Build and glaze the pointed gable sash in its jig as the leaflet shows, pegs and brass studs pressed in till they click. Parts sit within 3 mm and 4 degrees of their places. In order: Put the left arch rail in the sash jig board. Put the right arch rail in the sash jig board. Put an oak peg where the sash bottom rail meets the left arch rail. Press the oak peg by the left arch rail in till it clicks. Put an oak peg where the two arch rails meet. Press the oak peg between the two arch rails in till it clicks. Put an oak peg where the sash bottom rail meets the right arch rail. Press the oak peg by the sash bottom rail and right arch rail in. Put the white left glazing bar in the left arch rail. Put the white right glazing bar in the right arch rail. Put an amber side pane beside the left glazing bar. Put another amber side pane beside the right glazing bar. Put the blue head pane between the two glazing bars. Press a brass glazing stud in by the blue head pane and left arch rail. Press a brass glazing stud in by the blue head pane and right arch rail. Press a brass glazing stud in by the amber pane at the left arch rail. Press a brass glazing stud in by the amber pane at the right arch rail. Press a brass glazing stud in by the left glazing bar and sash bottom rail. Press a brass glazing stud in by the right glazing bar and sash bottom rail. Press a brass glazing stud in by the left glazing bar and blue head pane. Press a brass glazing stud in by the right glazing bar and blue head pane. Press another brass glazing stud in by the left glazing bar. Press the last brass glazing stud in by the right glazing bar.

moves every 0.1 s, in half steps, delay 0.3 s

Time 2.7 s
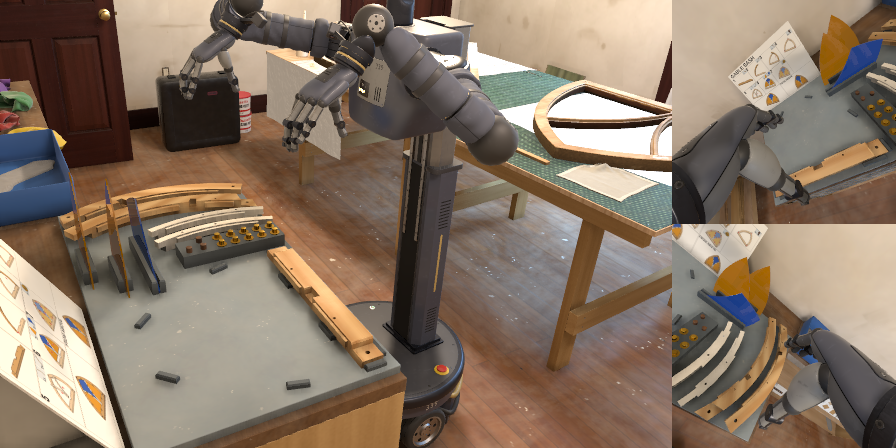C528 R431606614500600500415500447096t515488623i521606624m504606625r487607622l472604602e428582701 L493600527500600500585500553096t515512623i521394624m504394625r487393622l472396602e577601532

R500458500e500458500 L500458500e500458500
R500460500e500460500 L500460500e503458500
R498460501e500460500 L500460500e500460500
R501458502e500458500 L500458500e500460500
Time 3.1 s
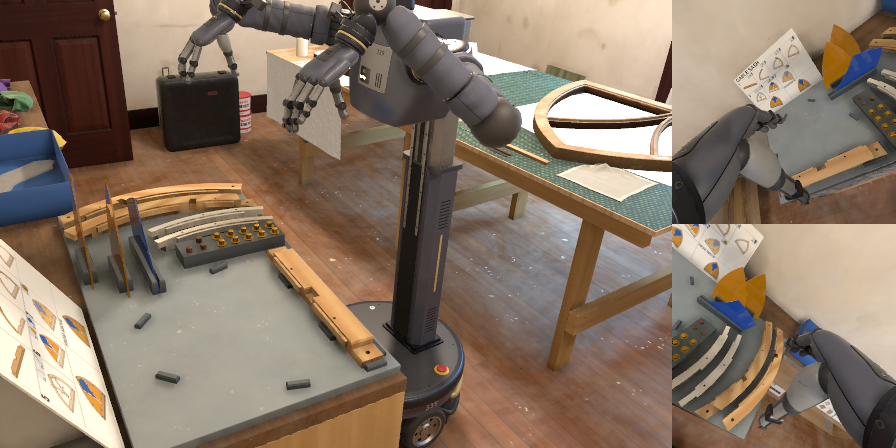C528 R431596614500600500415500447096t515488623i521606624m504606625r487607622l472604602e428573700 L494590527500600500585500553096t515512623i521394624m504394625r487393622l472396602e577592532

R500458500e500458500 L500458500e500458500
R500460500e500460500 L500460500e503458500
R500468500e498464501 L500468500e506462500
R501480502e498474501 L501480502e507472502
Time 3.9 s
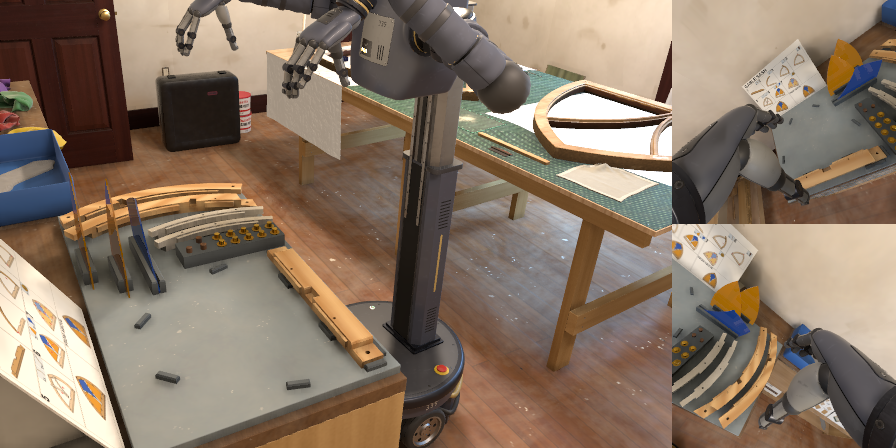C528 R431581614500600500415500447096t515488623i521606624m504606625r487607622l472604602e428556701 L494576527500600500585500553096t515512623i521394624m504394625r487393622l472396602e578576532

hold
hold
B500500505
B500500513
R500500500 B500500523
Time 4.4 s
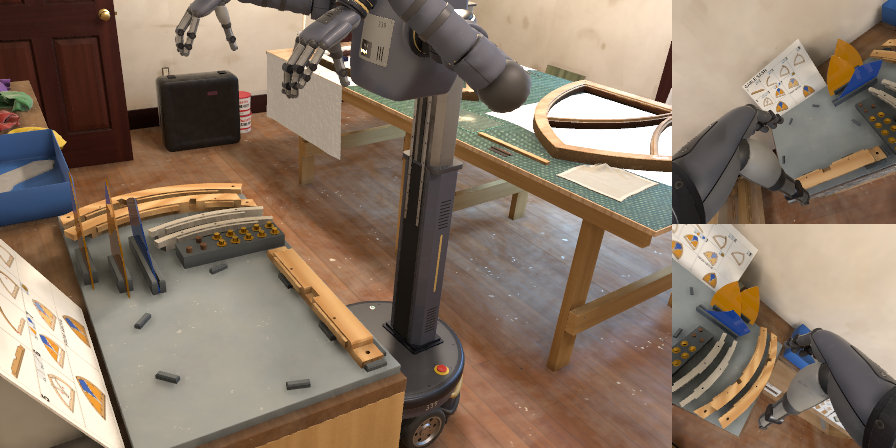C528 R431581613500600500415500447096t515488623i521606624m504606625r487607622l472604602e428557701 L493576527500600500585500553096t515512623i521394624m504394625r487393622l472396602e578575532

L503500497 B500500532
R503498497 B500500540
L504500499 B500500548
B500500555
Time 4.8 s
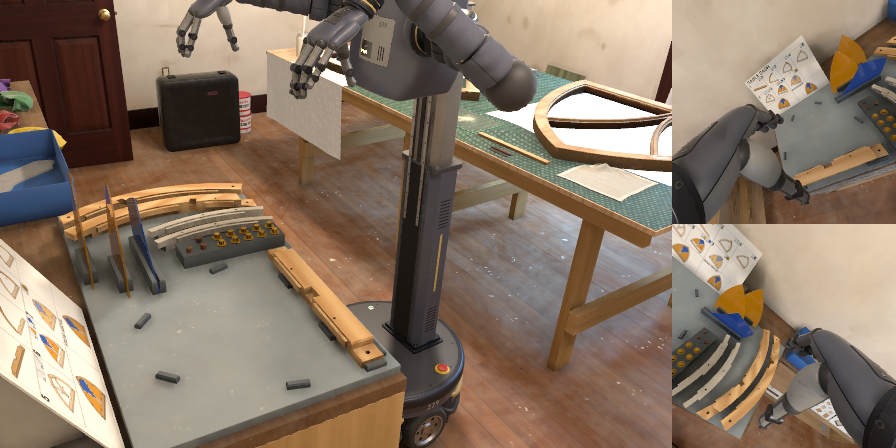C528 R432581611500600500416500445096t515488623i521606624m504606625r487607622l472604602e427557696 L497576526500600500584500555096t515512623i521394624m504394625r487393622l472396602e583575533

R502500499 L503498500 B500500561
B500500566
B500500572
R503498500 L503500500 B500500576
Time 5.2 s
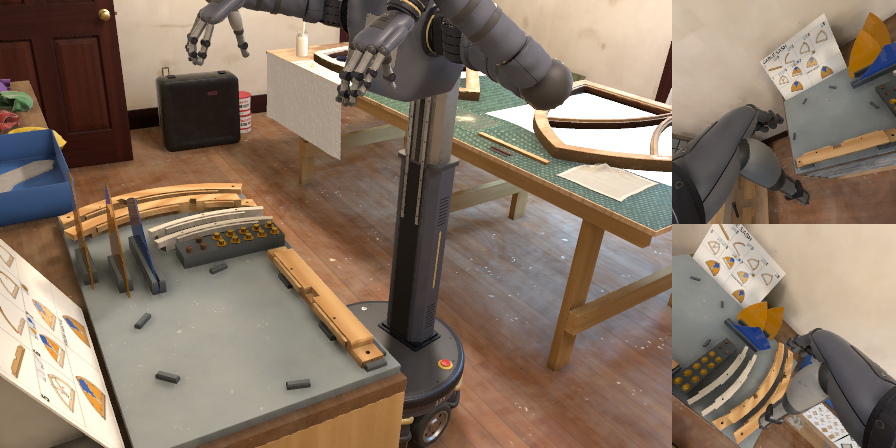C528 R441581596500600500424500435096t515488623i521606624m504606625r487607622l472604602e424557679 L516576520500600500576500565096t515512623i521394624m504394625r487393622l472396602e602575538

B500500580
B500500582
R501500502 B500500584
B500500584
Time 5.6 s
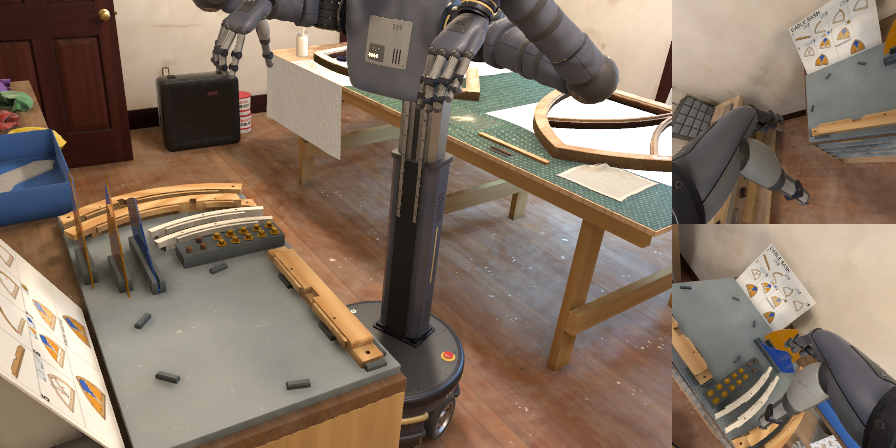C528 R461581572500600500441500419096t515488623i521606624m504606625r487607622l472604602e426557651 L552576515500600500559500581096t515512623i521394624m504394625r487393622l472396602e629575552

B500500583
B500500581
B500500579
B500500576
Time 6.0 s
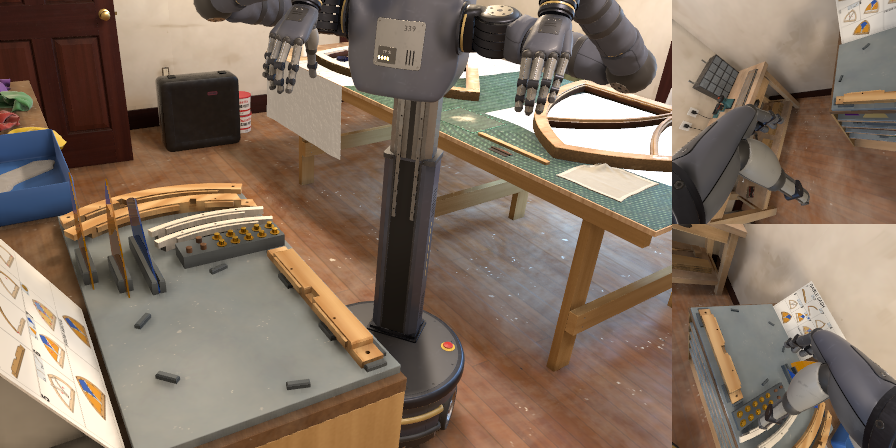C528 R488581552500600500463500407096t515488623i521606624m504606625r487607622l472604602e434557620 L590576519500600500537500593096t515512623i521394624m504394625r487393622l472396602e656575574

B500500572
B500500566
B500500560
B500500553
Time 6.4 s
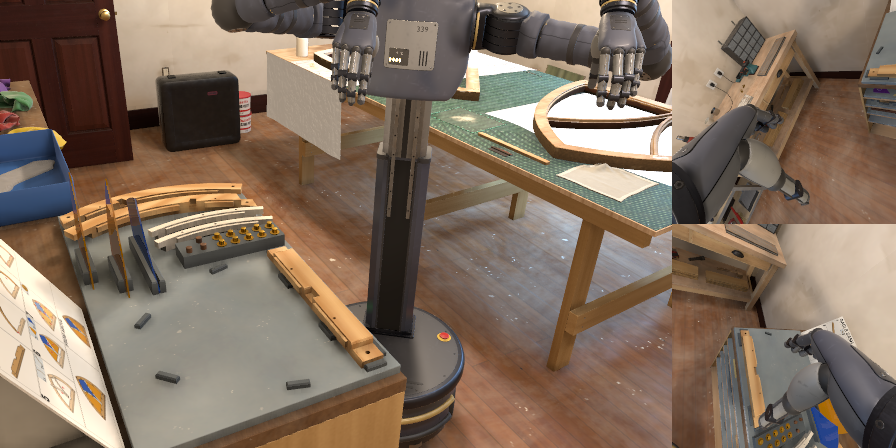C528 R518581540500600500485500401096t515488623i521606624m504606625r487607622l472604602e450557594 L625576532500600500515500599096t515512623i521394624m504394625r487393622l472396602e676575600

R496500501 B500500546
B500500538
L496500498 B500500530
R497498500 B500500521
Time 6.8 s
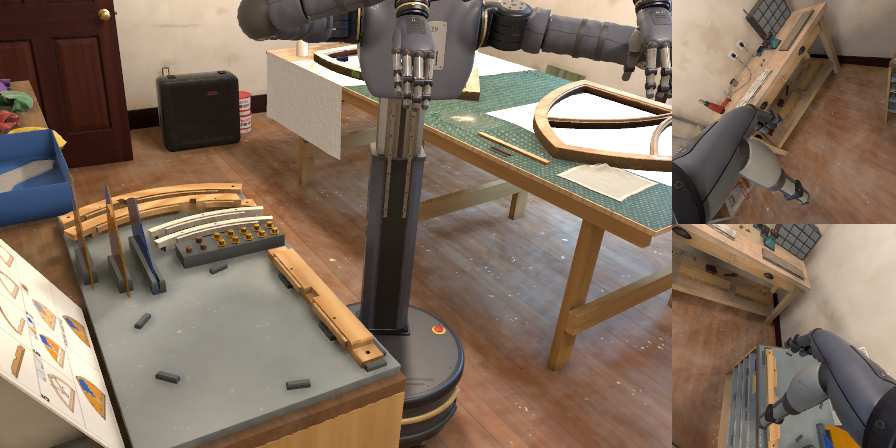C528 R540581536500600500502500400096t515488623i521606624m504606625r487607622l472604602e465557576 L647576546500600500498500600096t515512623i521394624m504394625r487393622l472396602e686575624

B500500512
R496500498 L496498498
hold
hold
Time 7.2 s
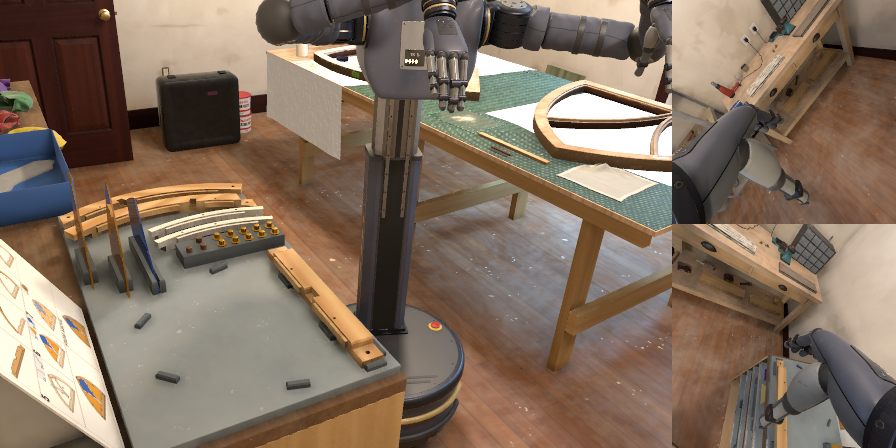C528 R555581536500600500513500401096t515488623i521606624m504606625r487607622l472604602e474557569 L660576557500600500487500599096t515512623i521394624m504394625r487393622l472396602e690575636

hold
hold
hold
B504500500
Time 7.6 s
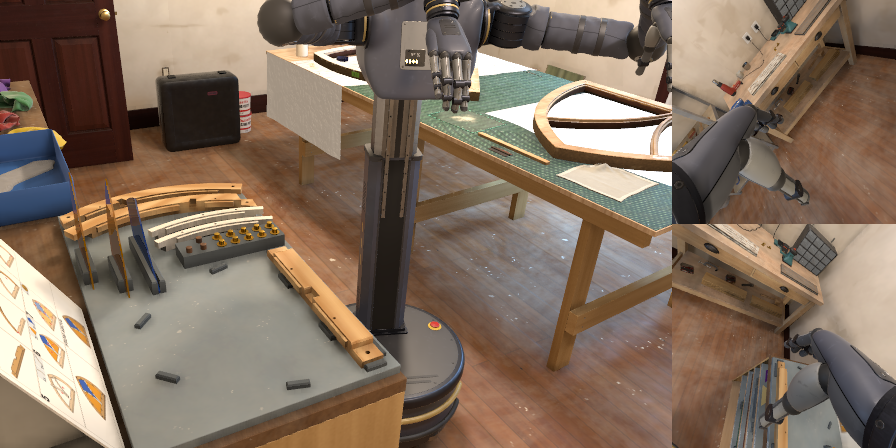C528 R555581536500600500514500401096t515488623i521606624m504606625r487607622l472604602e475557568 L660576558500600500486500599096t515512623i521394624m504394625r487393622l472396602e690575637

B511500501
B521500502
B531500502
B540500502
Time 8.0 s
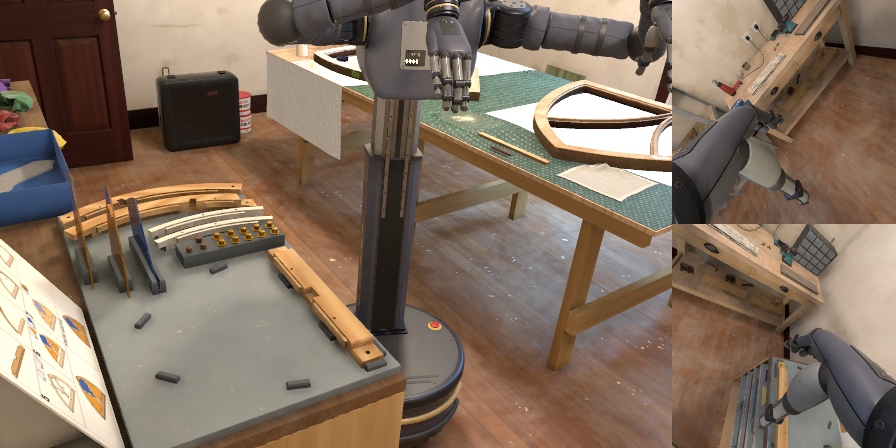C528 R556581536500600500514500401096t515488623i521606624m504606625r487607622l472604602e475557568 L660576558500600500486500599096t515512623i521394624m504394625r487393622l472396602e690575636

B547500503
B554500503
B559500504
B564500504
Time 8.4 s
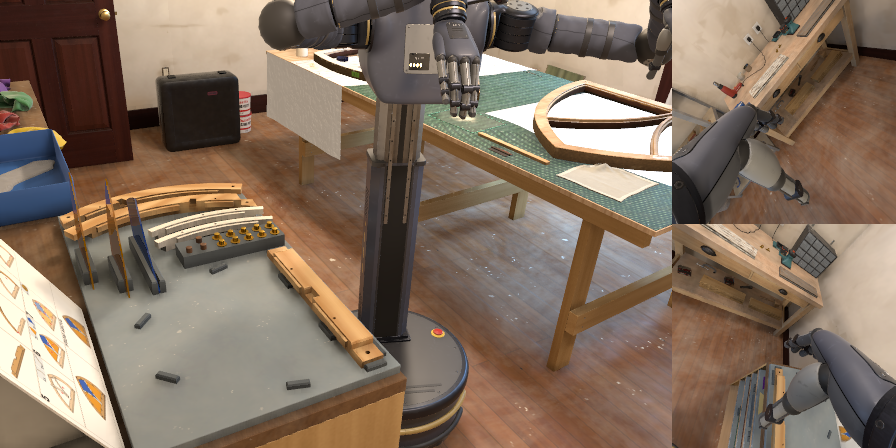C528 R558581524500600500514500401096t515488623i521606624m504606625r487607622l472604602e477557555 L662575546500600500486500599096t515512623i521394624m504394625r487393622l472396602e692575625

B567500504
B569500504
B569500505
B568500504
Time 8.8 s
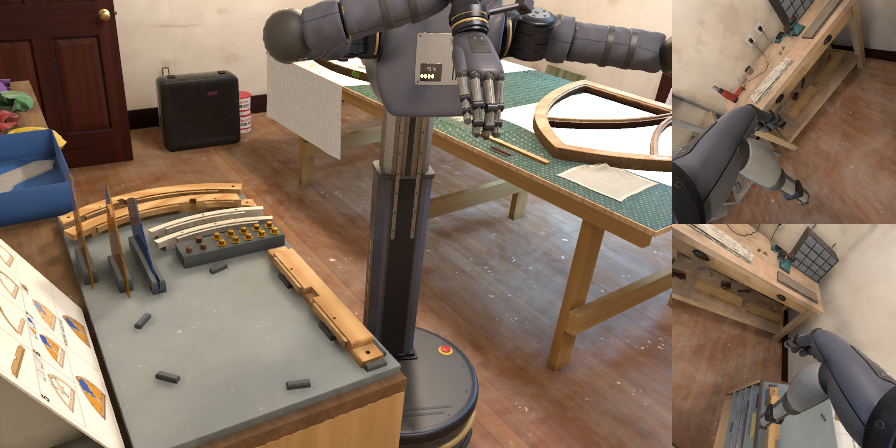C528 R563581499500600500515500401096t515488623i521606624m504606625r487607622l472604602e482557530 L667575523500600500485500599096t515512623i521394624m504394625r487393622l472396602e696575602

B565500504
B561500504
B555501504
B549500503
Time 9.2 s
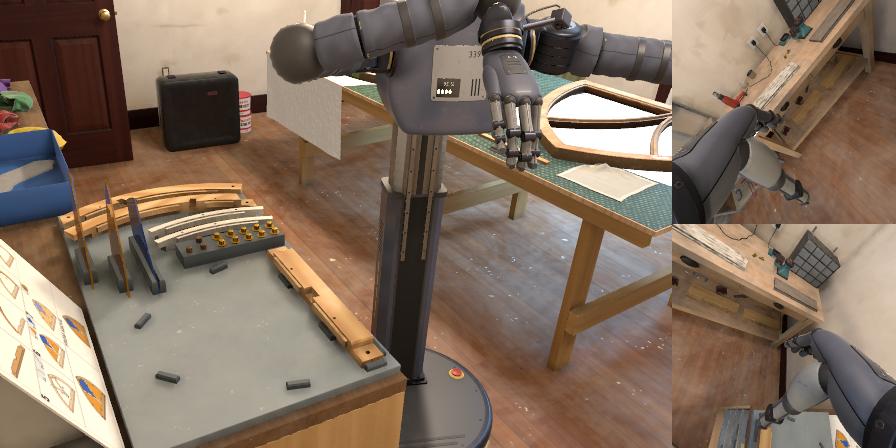C528 R569581469500600500516500401096t515488623i521606624m504606625r487607622l472604602e487557500 L673576494500600500484500599096t515512623i521394624m504394625r487393622l472396602e701575574

B541500501
B533500501
B524500502
B514500501
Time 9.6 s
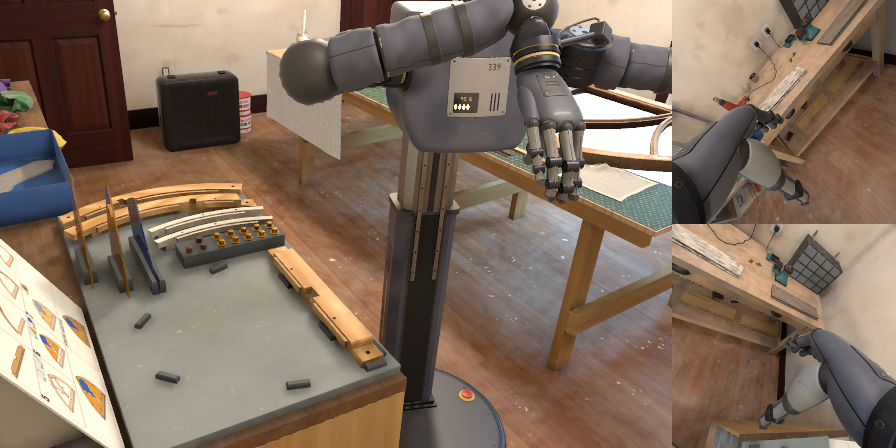C528 R575581445500600500517500402096t515488623i521606624m504606625r487607622l472604602e493557476 L679576471500600500483500598096t515512623i521394624m504394625r487393622l472396602e705575552

B505500499
B501500493
B500500484
B499500474
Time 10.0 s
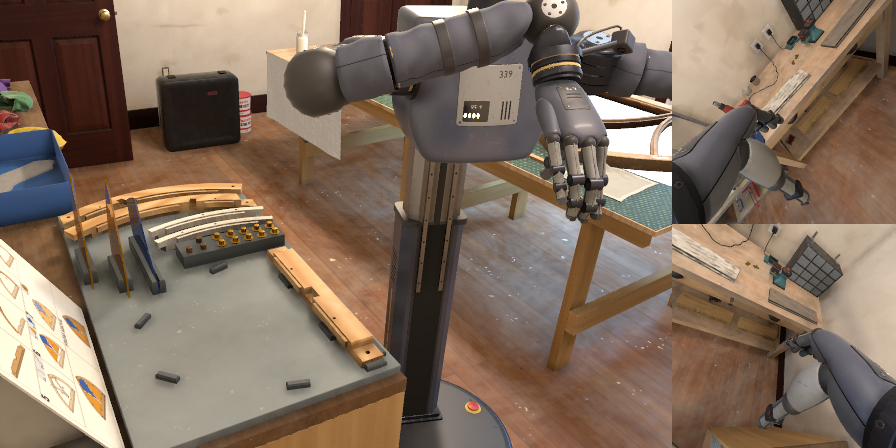C528 R577582434500600501518501402096t515488623i521606624m504606625r487607622l472604602e495557464 L681576461500600500482500598096t515512623i521394624m504394625r487393622l472396602e707575542

R496502495 L495502494 B499500464
R495502497 B500500455
B500500448
L497498500 B500500441
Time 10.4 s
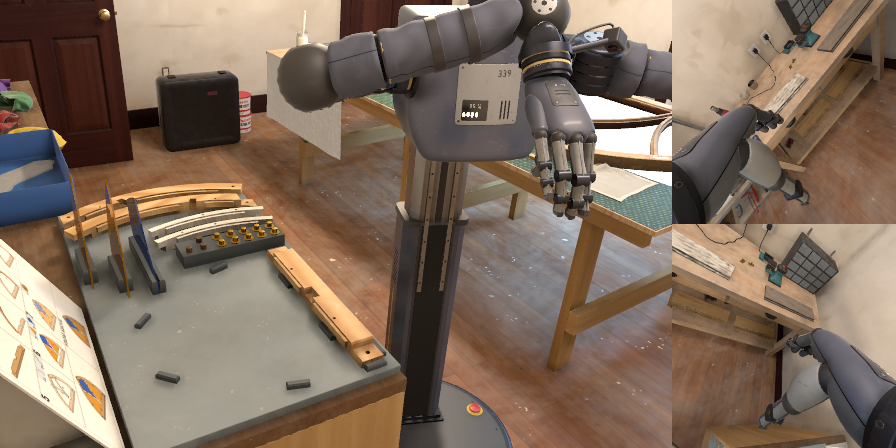C528 R572581435500600500514500401096t515488623i521606624m504606625r487607622l472604602e491557467 L677575458500600500486500599096t515512623i521394624m504394625r487393622l472396602e706575537

R498498501 B500500434
B500500429
R497500500 B500500425
B500500421
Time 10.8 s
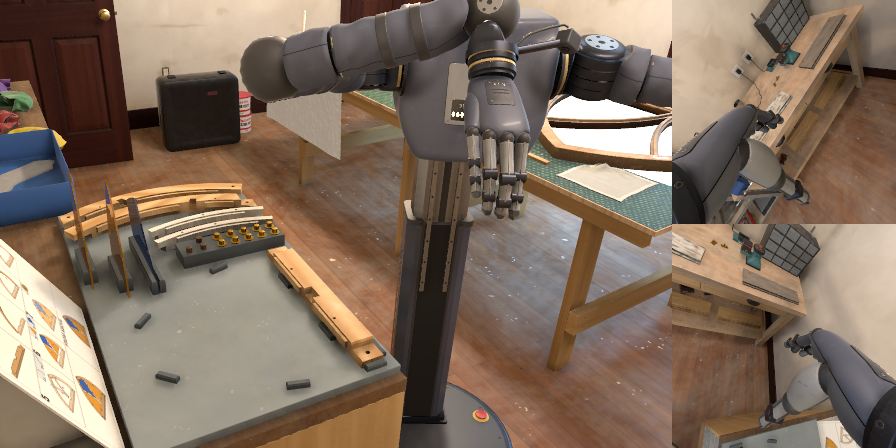C528 R551581436500600500499500400096t515488623i521606624m504606625r487607622l472604602e476557480 L658576442500600500501500600096t515512623i521394624m504394625r487393622l472396602e699575516

B500500418
L497498503 B500500417
B500500418
B500500419
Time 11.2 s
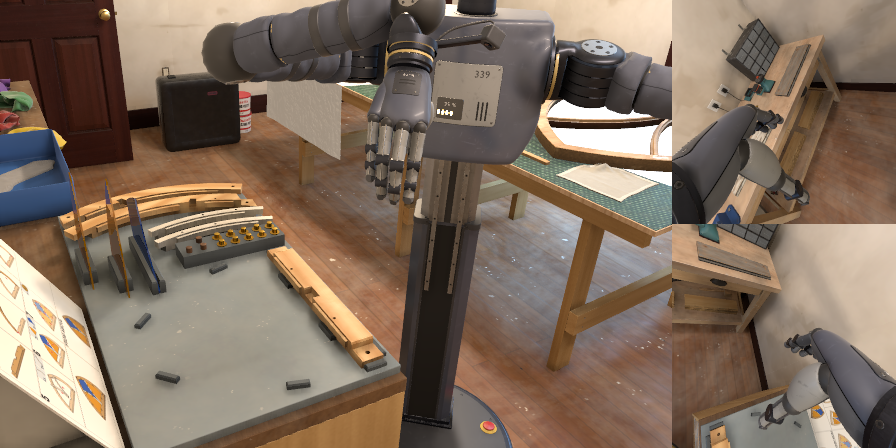C528 R522581443500600500477500403096t515488623i521606624m504606625r487607622l472604602e458557503 L627576425500600500523500597096t515512623i521394624m504394625r487393622l472396602e684575489

B500500421
B500500424
B500500430
B500500436
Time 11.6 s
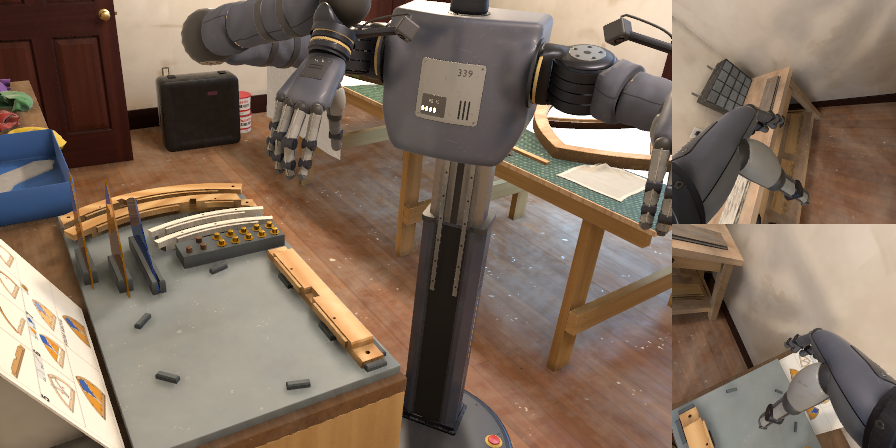C528 R492581459500600500454500411096t515488623i521606624m504606625r487607622l472604602e446557532 L590576416500600500546500589096t515512623i521394624m504394625r487393622l472396602e661575463

L503500500 B500500442
B500500449
L504500499 B500500458
B500500467
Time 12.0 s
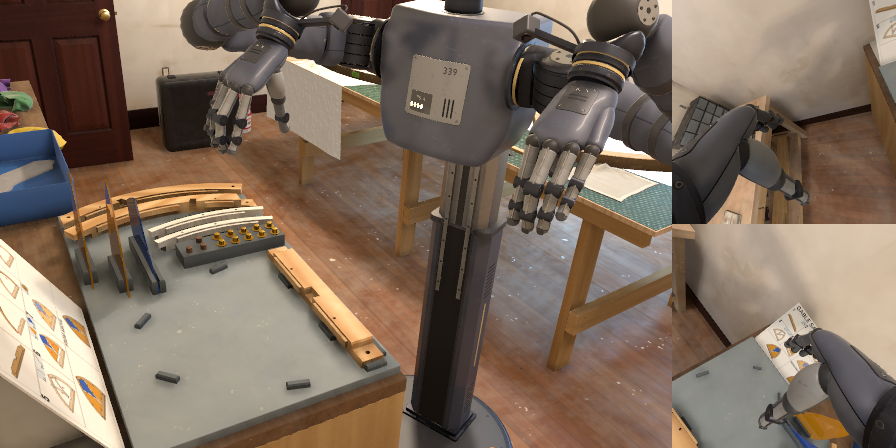C528 R471581477500600500436500423096t515488623i521606624m504606625r487607622l472604602e440557559 L557576415500600500564500577096t515512623i521394624m504394625r487393622l472396602e636575446

B500500476
R503500497 B500500486
L504500499
R503500497
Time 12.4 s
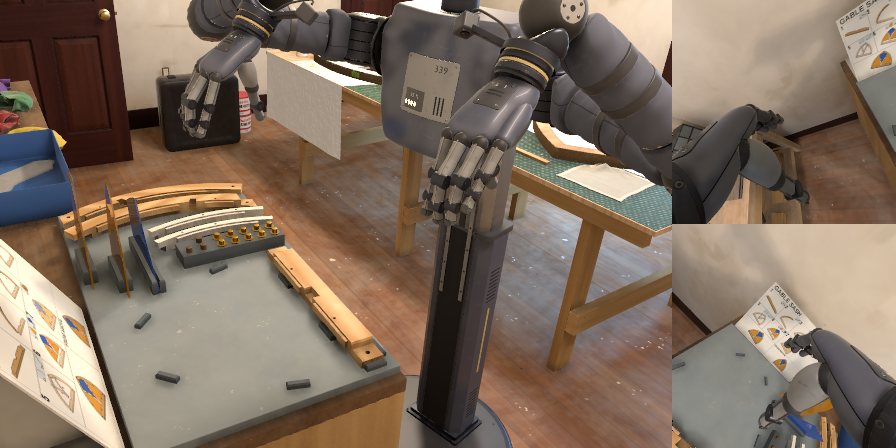C528 R460581490500600500427500431096t515488623i521606624m504606625r487607622l472604602e440557576 L539576417500600500573500569096t515512623i521394624m504394625r487393622l472396602e620575438

hold
hold
hold
hold
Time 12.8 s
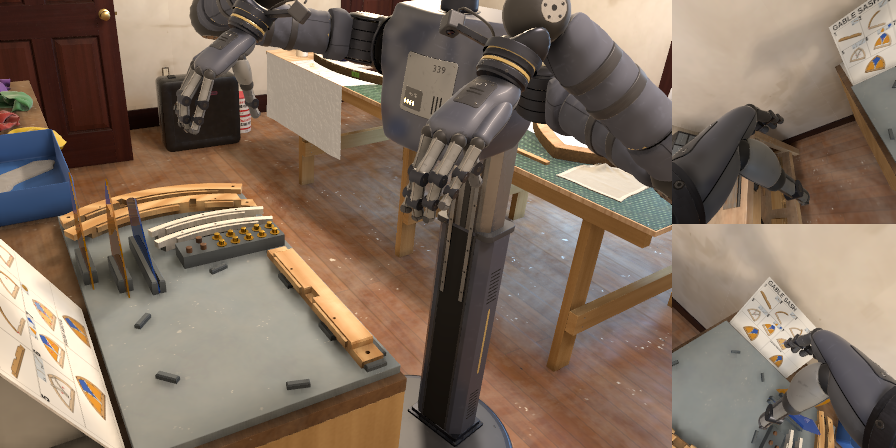C528 R457581494500600500425500434096t515488623i521606624m504606625r487607622l472604602e440557579 L534576418500600500575500566096t515512623i521394624m504394625r487393622l472396602e617575437

hold
Ri501500500r500487501l500497502
Ri502500500m501500500r500460494l502476507
Rm502500500r502439468l506444494
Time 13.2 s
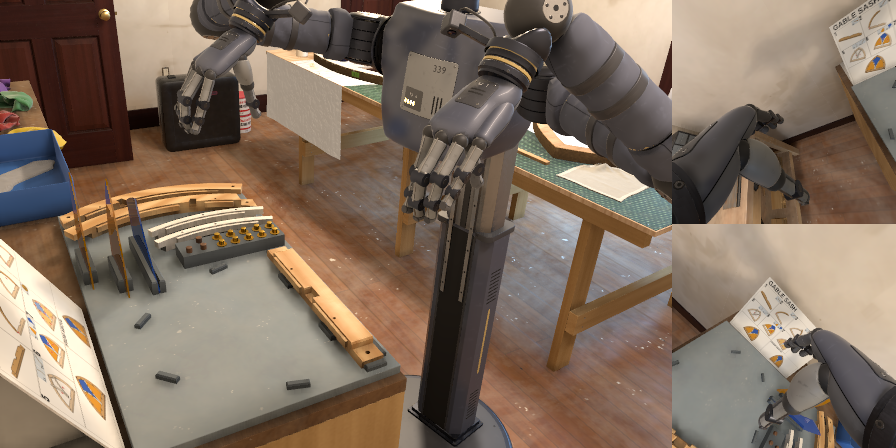C528 R458581493500600500425500434096t515488623i521606624m504606625r487607622l472604602e440557579 L534576418500600500575500566096t515512623i521394624m504394625r487393622l472396602e617575437

Ri502500500m502500500r503448451l507438465
Rr502474452l505460454
Rr501494473l502489463
Rl500500487
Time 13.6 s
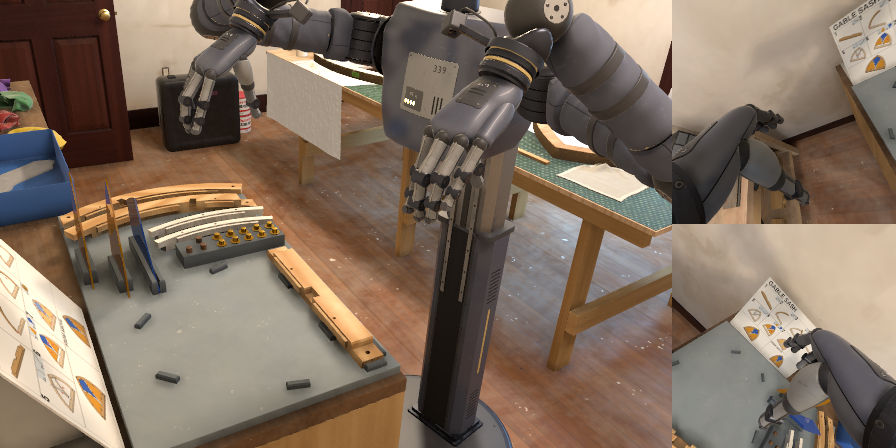C528 R458581493500600500425500434096t515488623i523605624m505606625r487566615l474578609e440557579 L534576418500600500575500566096t515512623i521394624m504394625r487393622l472396602e617575437

Rt500501501i500497501m500498500r500500497l500501494
R495508510500504500500t500510501i500487501m500490500 L494510502503504500500
R487518525500510500500t500511501i500485501m500488500 L481524506504510502500
R474534544500520500500t500515501i500488500m500488500 L465544509507516502500
